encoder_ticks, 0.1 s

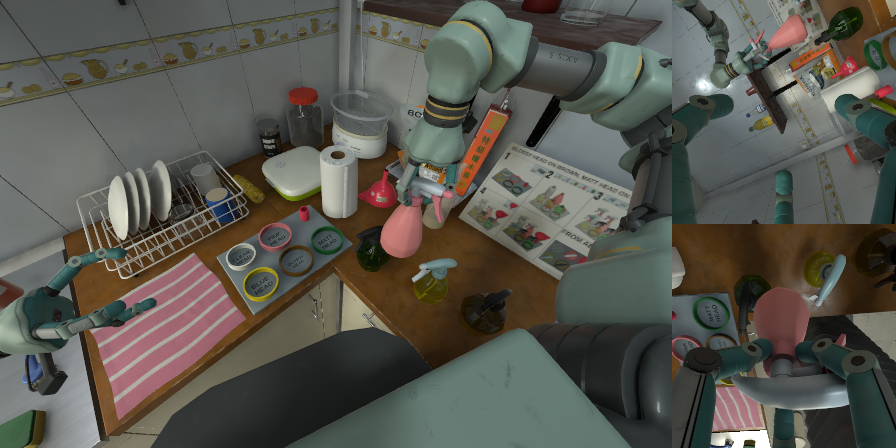R joints 112 66 -94 123 -115 121 32, 378 -317 340, -1 1 -100, -96 27 2, 27, tips 0 -20 146, 15 12 145, -23 13 146. L joints 26 71 -41 108 -33 64 64, 397 206 300, 10 -100 0, 0 0 -100, 99, tips 0 57 147, 49 -28 146, -50 -29 147. Torso joints 501. Base. Head -22 49. Camera 96 -29 674, 61 -25 -75, -38 -92 0
3317,2795,978,3443,744,3425,2411,27,0,-20,146,15,12,145,-23,13,146,2338,2852,1580,3279,1670,2772,2772,99,0,57,147,49,-28,146,-50,-29,147,501,0,0,2048,1794,2602

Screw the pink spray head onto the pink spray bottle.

3274,2858,930,3389,696,3372,2283,13,-2,-4,138,7,7,141,1,-5,131,2338,2851,1581,3278,1670,2774,2770,98,0,58,147,50,-29,147,-50,-29,147,501,0,0,2048,1794,2602
